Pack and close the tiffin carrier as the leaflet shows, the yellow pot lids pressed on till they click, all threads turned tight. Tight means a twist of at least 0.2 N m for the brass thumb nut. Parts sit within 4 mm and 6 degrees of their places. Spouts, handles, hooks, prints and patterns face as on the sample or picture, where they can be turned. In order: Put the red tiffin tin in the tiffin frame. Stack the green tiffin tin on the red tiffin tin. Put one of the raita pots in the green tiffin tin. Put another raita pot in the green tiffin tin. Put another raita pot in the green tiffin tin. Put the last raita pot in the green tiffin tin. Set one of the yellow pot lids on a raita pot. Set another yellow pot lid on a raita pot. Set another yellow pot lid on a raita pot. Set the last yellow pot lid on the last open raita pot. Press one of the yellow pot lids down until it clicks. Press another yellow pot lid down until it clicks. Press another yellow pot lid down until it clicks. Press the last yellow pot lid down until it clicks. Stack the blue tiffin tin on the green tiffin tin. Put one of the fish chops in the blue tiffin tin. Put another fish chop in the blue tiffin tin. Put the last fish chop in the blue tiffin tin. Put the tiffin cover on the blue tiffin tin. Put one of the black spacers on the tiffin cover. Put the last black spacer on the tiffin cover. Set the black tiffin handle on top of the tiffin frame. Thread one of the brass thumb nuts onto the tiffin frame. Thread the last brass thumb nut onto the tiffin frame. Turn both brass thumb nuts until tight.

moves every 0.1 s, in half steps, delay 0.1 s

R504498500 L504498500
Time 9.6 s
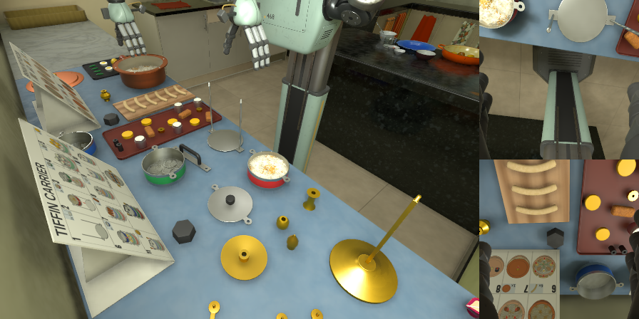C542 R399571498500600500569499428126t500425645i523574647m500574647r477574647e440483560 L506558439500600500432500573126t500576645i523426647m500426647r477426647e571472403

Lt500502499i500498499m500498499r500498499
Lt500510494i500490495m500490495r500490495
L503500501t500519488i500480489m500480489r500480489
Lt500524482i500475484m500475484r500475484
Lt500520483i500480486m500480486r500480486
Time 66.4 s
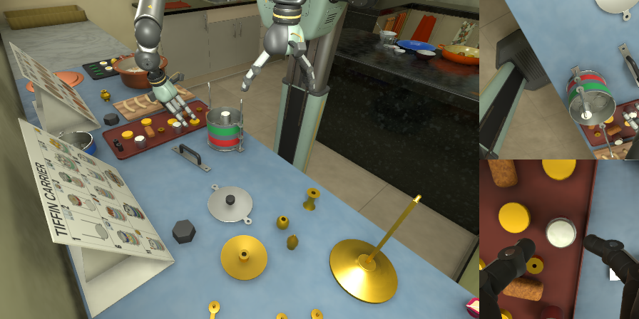C542 R442622460517597519575500434044t500468645i523595635m500530647r477601631e439510508 L527563400500600500401500484126t500585639i523416640m500416640r477416640e599471390

hold
R501498502
hold
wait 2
R503510501t500497500m500502500
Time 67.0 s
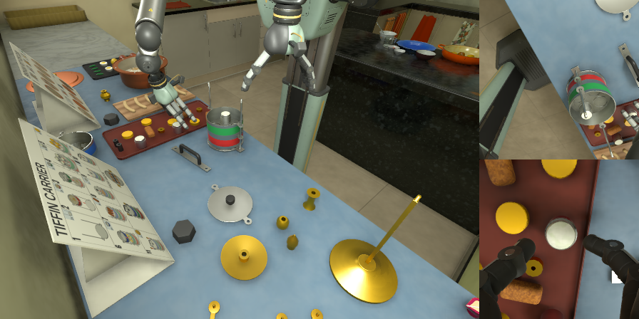C542 R442623460517597519575500434044t500468645i523595635m500530647r477601631e439511508 L527563400500600500401500484126t500585639i523416640m500416640r477416640e599471390

R504524503t500496500m500504500
R504538503501502502500
R504546503e508546485
R501536502500500500500e507544492
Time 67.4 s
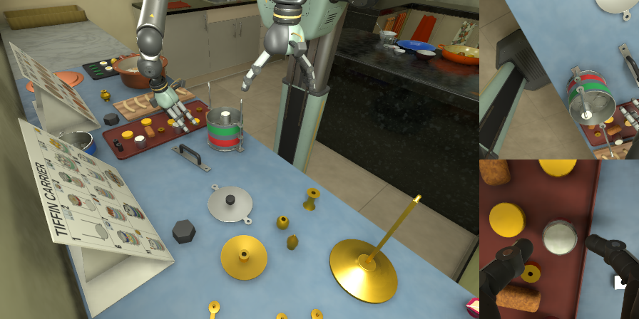C542 R442628459517597519575500434050t500466645i523595635m500533647r477601631e440515507 L528563400500600500401500484126t500585639i523416640m500416640r477416640e599471390

R501522502e506530494
R502510504500500500500e505518497
R502502504e504510495
Re504502495
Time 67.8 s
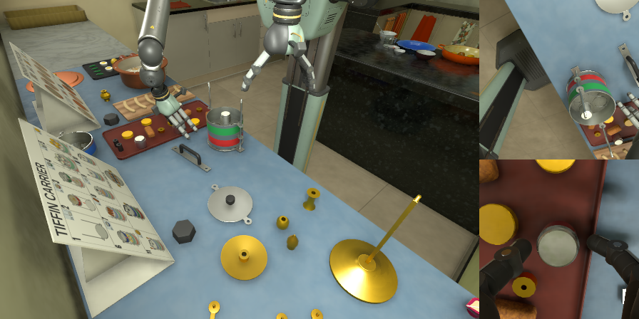C542 R443634459517597520575500434052t500465645i523595635m500534647r477601631e441522506 L527563400500600500401500484126t500585639i523416640m500416640r477416640e599471390

hold
Rt500502500i500507494m500498500r500502498
Rt500506500m500494500
Rt500509500m500491500
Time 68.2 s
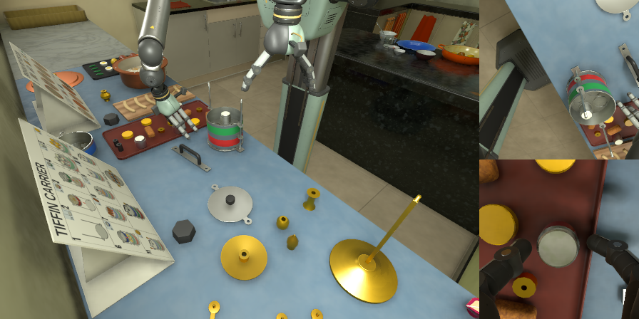C542 R443634459517597520575501433051t500465645i523597634m500533647r477601631e441522506 L528563400500600500401500484126t500585639i523416640m500416640r477416640e599471391

Rt500512500m500489500r500502498
Rt500503499m500495499
Rt500504499i500499500m500494498r500499500
R502496504t500505499i500498502m500492498r500498502
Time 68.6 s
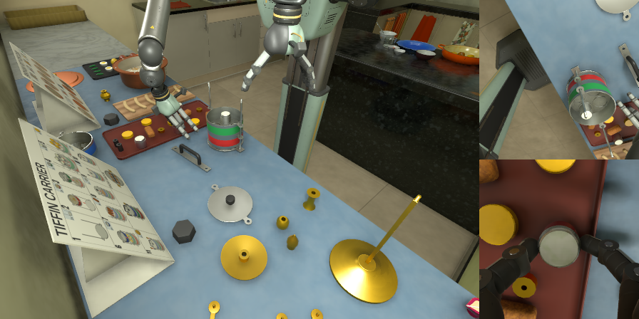C542 R443634459517597520575501433036t500473646i523600631m500526647r477600631e441522506 L527563400500600500401500484126t500585639i523416640m500416640r477416640e599471391

R502490504i500497502r500498502
R501480502m500494499r500499501
R503464501500502500500t500505499
R505446497500504500500i500501499
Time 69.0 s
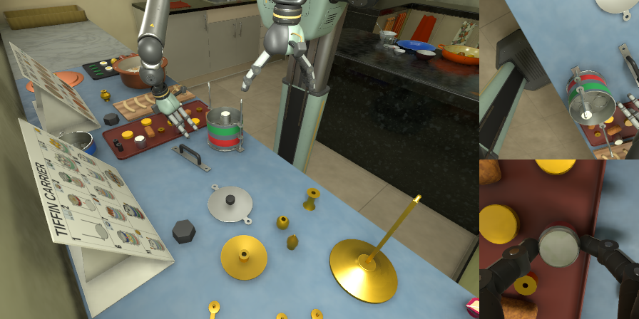C542 R443632459517597520575501433035t500473645i523595636m500526647r477597634e441520506 L527563400500600500401500484126t500585639i523416640m500416640r477416640e599471391

R513424486500514500500
R524412476500524500500
R537410467500530500500e503454496
R547416461500532500500e511448487
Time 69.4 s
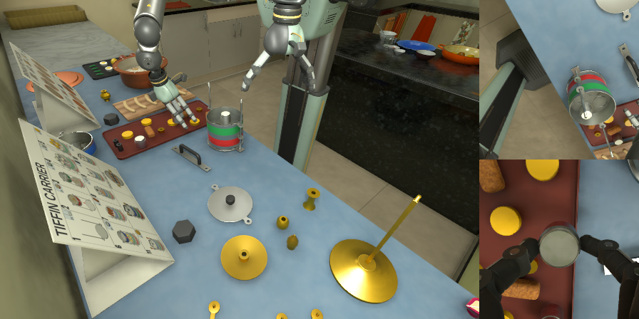C542 R445617456519597518567501426035t500473645i523592638m500526647r477597634e439512509 L527563400500600500401500484126t500585639i523416640m500416640r477416640e599471391

R558422460499532498500e513454486
R568428462499532498500e515458485
R575438467500532500500e515464485
R583446472500532500500
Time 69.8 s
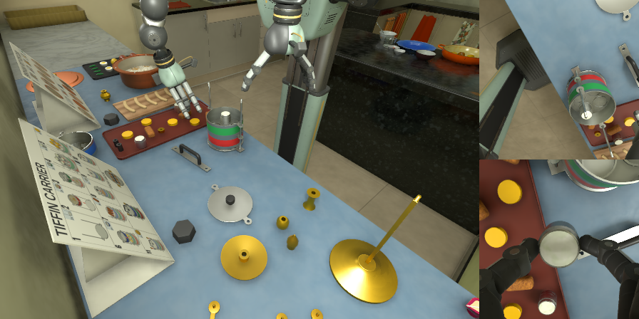C542 R458600447522597513548500412035t500473645i523592638m500526647r477597634e441502508 L528563400500600500401500484126t500586639i523416640m500416640r477416640e599471391

R592456481499532498500
R596466490499532498500
R598484502502532499500
R597502512502532499500
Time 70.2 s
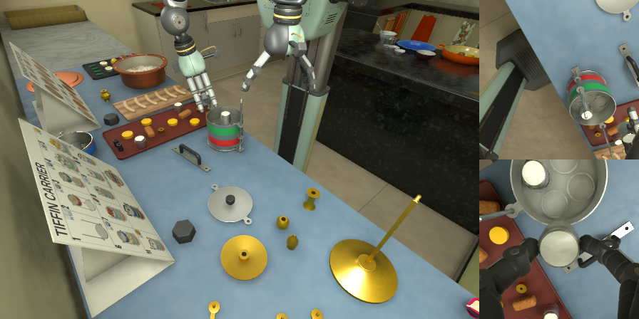C542 R477591442525597507525500403035t500473645i523592638m500526647r477597634e442499507 L528563400500600500401500484126t500586639i523416640m500416640r477416640e599471391

R585524518499530498500e498532496
R568540521499526498500
R543550518499518498500
R524552515499512498500
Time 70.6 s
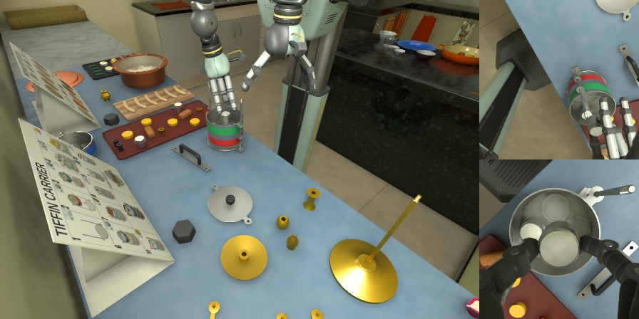C542 R495595445526597502503501400035t500473645i523592638m500526647r477597634e441506506 L528563400500600500401500484126t500585639i523416640m500416640r477416640e599471390

R510542510
R503524505
R501508502
hold
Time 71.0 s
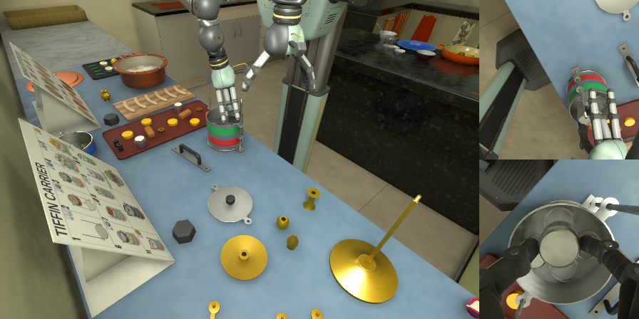C542 R499604446526596500498501400035t500473645i523592638m500526647r477597634e441513505 L527563400500600500401500484126t500586639i523416640m500416640r477416640e599471391

hold
R505512504
R507526505
R510540506
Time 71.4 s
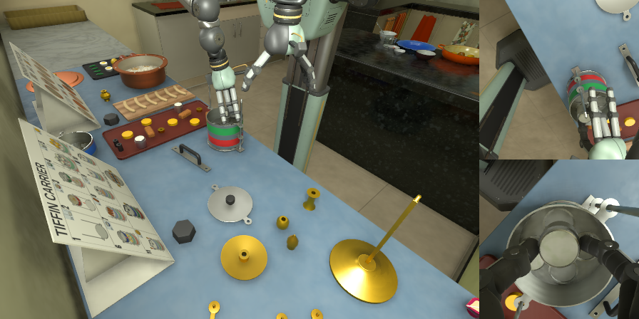C542 R499606446526596500498500400035t500473645i523592638m500526647r477597634e441514505 L528563400500600500401500484126t500586639i523416640m500416640r477416640e599471390

R507548505
R505542504e506522490
R502528504
R499518503
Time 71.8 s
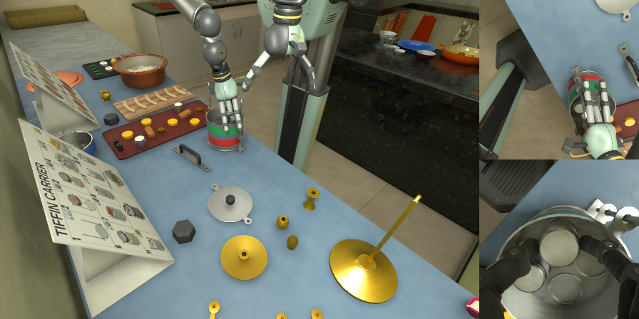C542 R501616447526596500498501400035t500473645i523592638m500526647r477597634e443520503 L528563400500600500401500484126t500585639i523416640m500416640r477416640e599472391

R501512502
hold
R500500504
hold
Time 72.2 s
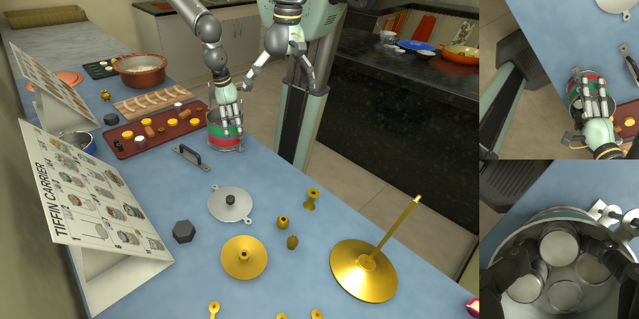C542 R501618446526596500498501400035t500473645i523592638m500526647r477597634e443521503 L528563400500600500401500484126t500585639i523416640m500416640r477416640e599472391

hold
Rt500503499i500503498m500495499
Rt500501500i500501499m500498500
Rt500499500i500501500m500501500
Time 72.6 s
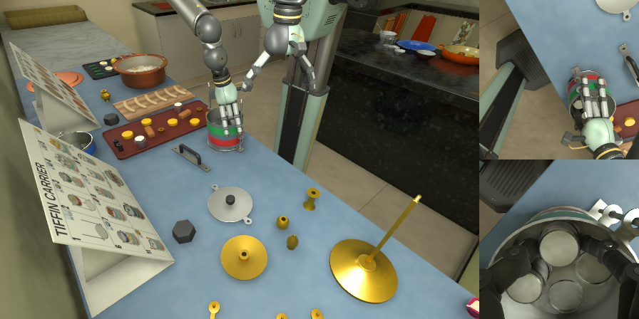C542 R501618447526596500498500400035t500473645i523592638m500526647r477597634e443521503 L528563400500600500401500484126t500586639i523416640m500416640r477416640e599472391

hold
Rt500499500i500499501m500501500
Rt500499500i500499501m500501500
Rt500496500m500503500
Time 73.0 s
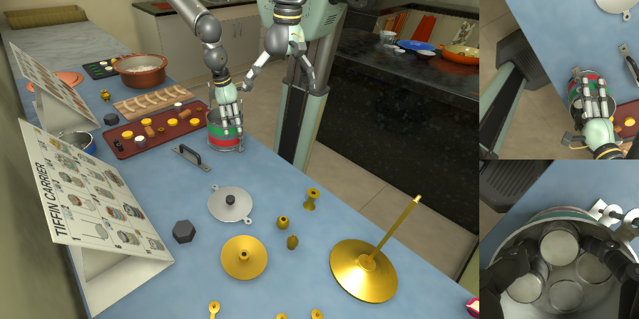C542 R501618447526596500498500400041t500470646i523592638m500529647r477597634e443521503 L528563400500600500401500484126t500586639i523416640m500416640r477416640e599472391

Rm500503500
Ri500503497r500502499
Ri500506495m500501499r500504497
Ri500508493r500505496
Ri500509493
Rt500500499r500503497
Ri500507494
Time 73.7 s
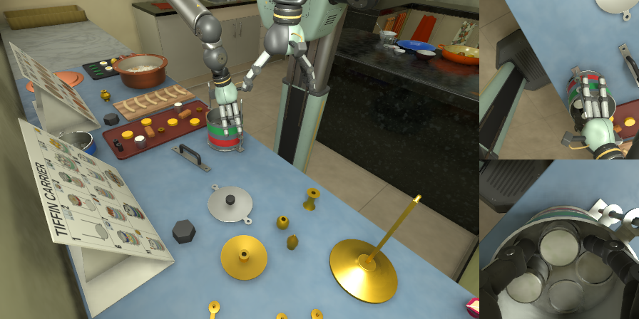C542 R501618447526596500498500400044t500468645i523595636m500530646r477600631e443521503 L528563400500600500401500484126t500586639i523416640m500416640r477416640e599472391

Rr500502498
Ri500503497r500504496
R501490502i500504497r500504496
R501480502
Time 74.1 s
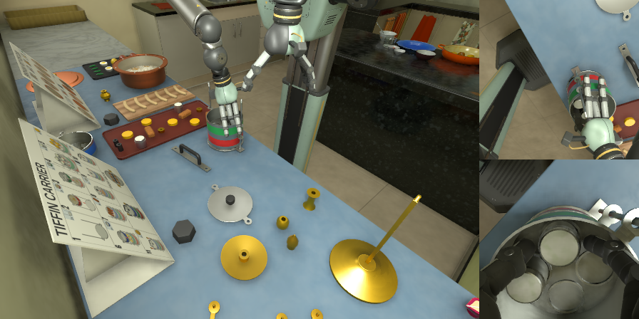C542 R501618447526596500498501400044t500468645i523599632m500530646r477600632e443521503 L528563400500600500401500484126t500586639i523416640m500416640r477416640e599472391

R498464501r500503498
R495448498498498501500i500501499
R482434492496492505500r500504497
R465428480492486506500r500502498e497440504
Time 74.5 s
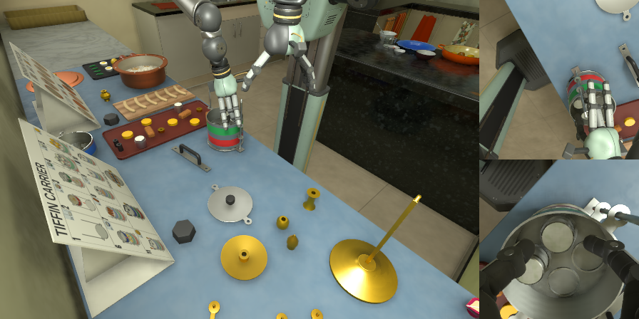C542 R500609446526597499500500400044t500468645i523603629m500530646r477601630e442517504 L528563400500600500401500484126t500585639i523416640m500416640r477416640e599472391

R444436471491478509500
R425446465489474513500
R414462466489470513500r500502498
R406472468487470514500
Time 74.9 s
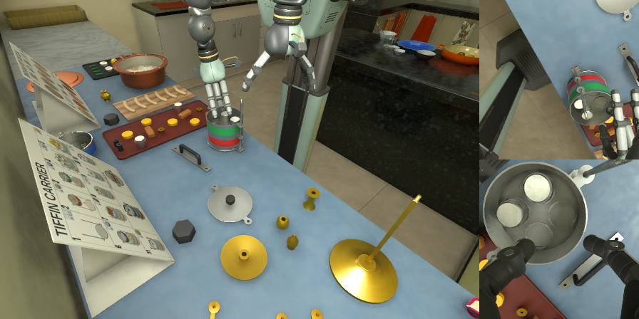C542 R486596438518598496517492402044t500468645i523603629m500530646r477601631e442505505 L528563400500600500401500484126t500585639i523416640m500416640r477416640e599471390

R403482475488470516500
R400490478490470515500e500476509
R398498484490470515500e501482506
R397506489491470516500e498492508
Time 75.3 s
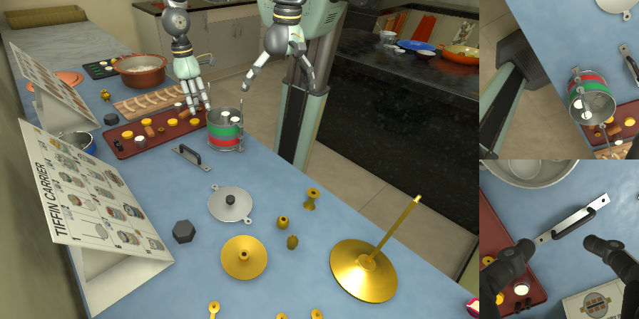C542 R461594432509599490543487411044t500468645i523603629m500530646r477601631e441498508 L528563400500600500401500484126t500585639i523416640m500416640r477416640e599471390

R400514494491470516500e497498506
R400520499492470518500
R401526505492470518500
R404534510493470517500
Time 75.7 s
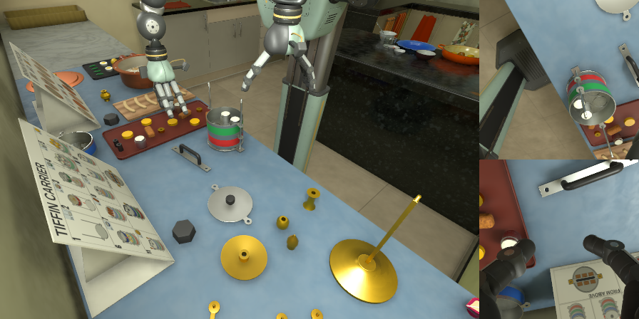C542 R442597430500599486561488422044t500468645i523603629m500530646r477601631e440497510 L527563400500600500401500484126t500585639i523416640m500416640r477416640e599471391

R406542516494470519500
R415548518494470519500
R425560522496472518500
R437566522495476516500e490546510
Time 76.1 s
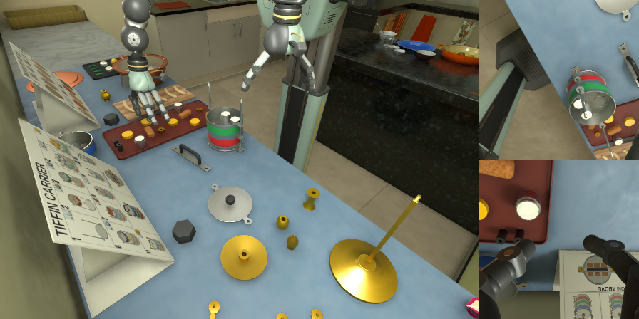C542 R421607433491598481578495438044t500468645i523602629m500530646r477601631e438501513 L527563400500600500401500484126t500585639i523416640m500416640r477416640e599471391

R458562515497484511500e492548506
R475554513499490507500
R489538506
R497524504
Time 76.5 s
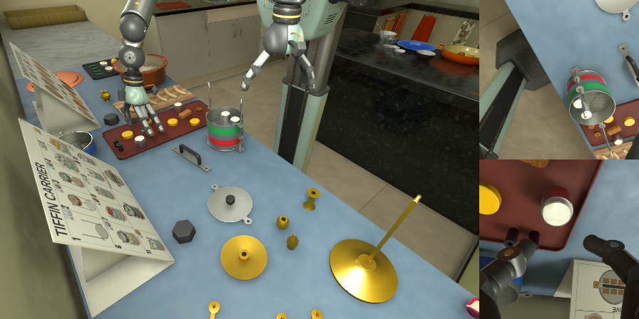C542 R412621436487597479585500447044t500468645i523602629m500530646r477601631e436510515 L527563400500600500401500484126t500586639i523416640m500416640r477416640e599471391

R504510503498500501500
hold
hold
hold
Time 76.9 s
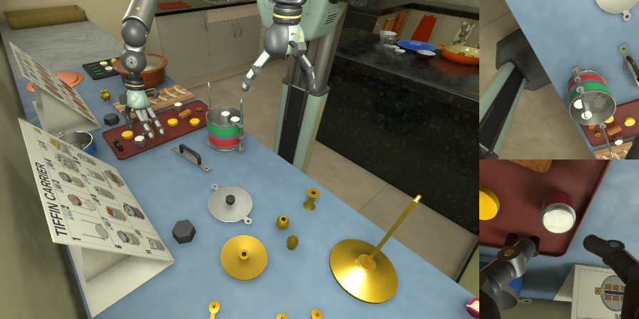C542 R413623436486597478585500448044t500468645i523602629m500530646r477601631e436513515 L528563400500600500401500484126t500586639i523416640m500416640r477416640e599471391

R501510502t500496500m500504500
R501526502e503528489
R504540503m500503500e504544491
R504544503e506546490
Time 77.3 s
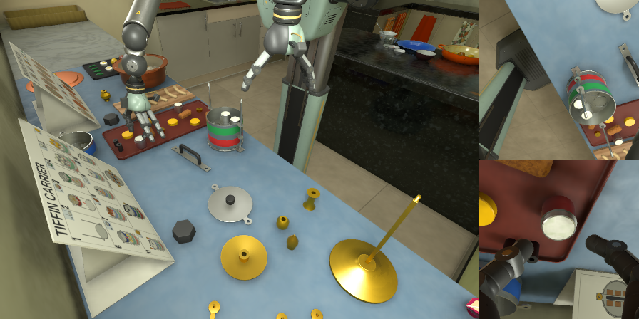C542 R413627436486597478585500448050t500466645i523602629m500533646r477601631e436515514 L528563400500600500401500484126t500585639i523416640m500416640r477416640e599471391

R502536504
R501522502
R502508504
R502502504
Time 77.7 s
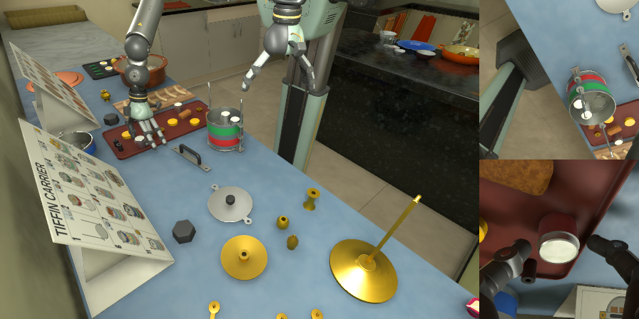C542 R413634436487597478585500448051t500465645i523602629m500534646r477601631e437522513 L527563400500600500401500484126t500586639i523416640m500416640r477416640e599471391

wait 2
Rt500501500m500499500r500502498
Rt500505500m500495500
Rt500508500m500492500
Rt500511500m500489500r500502498
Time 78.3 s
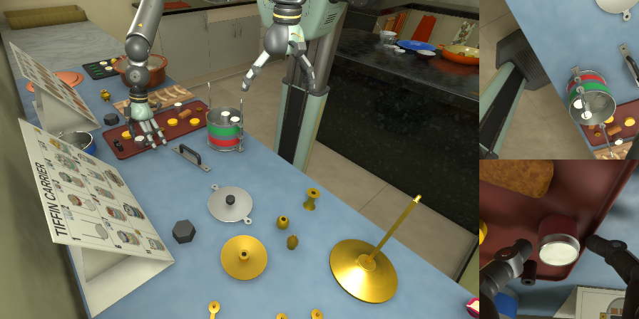C542 R413634436487597478585500447047t500466645i523602629m500531646r477601631e437522513 L527563400500600500401500484126t500586639i523416640m500416640r477416640e599471391

Rt500501500m500498500
Rt500503500i500496503m500495499r500500499
R501496502i500494505r500498501
R501488502t500504499i500494505m500494499r500498502
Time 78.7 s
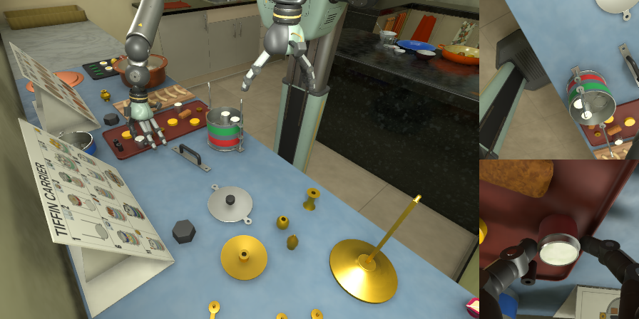C542 R413634436486597478585500447037t500471645i523601631m500526646r477599632e437522513 L527563400500600500401500484126t500585639i523416640m500416640r477416640e599471391

R501478502i500494505r500499501
R503460505i500494504m500496499
R509442509500496500500
R525420516500488500500i500497502
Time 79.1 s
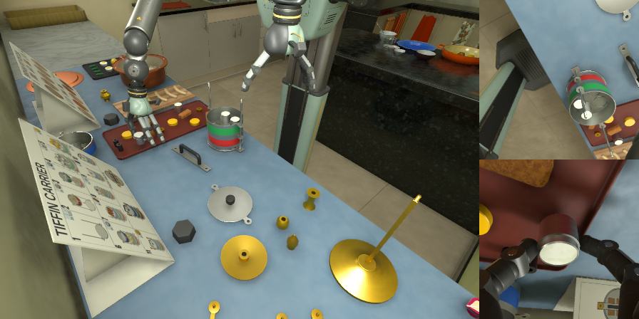C542 R413628436486597478585500448036t500472645i523593636m500525646r477596635e436519515 L527563400500600500401500484126t500585639i523416640m500416640r477416640e599471391

R543410525502480499500
R556410529500476500500e488436541
R567420532500474500500e493438538
R578428531502474499500
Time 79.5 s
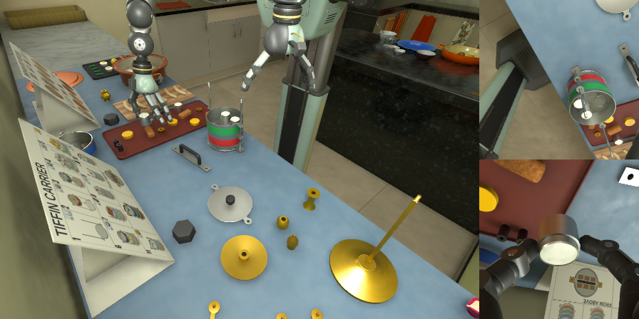C542 R423609441489596476592500461036t500472645i523592638m500525646r477597635e433506524 L527563400500600500401500484126t500586639i523416640m500416640r477416640e599471390

R585436527501476497500
R591440522501476497500
R594446518500474500500
R598452514500474500500
